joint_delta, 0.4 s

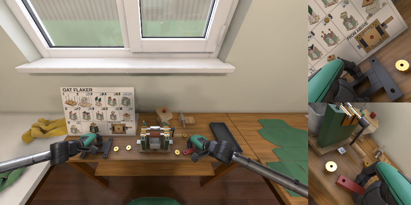R joints 2 64 -38 125 19 -49 46, 366 -210 14, 0 -1 -100, 96 26 0, 16, tips 14 30 124, 24 60 125, 7 62 125, -10 43 56, -22 42 51. L joints 43 85 -83 122 13 -38 79, 377 319 21, 3 -1 -100, -100 0 -3, 49, tips 15 -15 124, 24 -79 125, 6 -79 125, -10 -43 56, -22 -42 51. Torso joints 320. Head 0 38. Camera 110 0 585, 75 0 -66, 0 -100 0

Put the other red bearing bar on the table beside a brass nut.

R502521513527515484508508t500495500i500507500m500506500r500500501l501500500 L500501500501500500500485t501477495i499511498m500512497r500500500l500500500 E500500
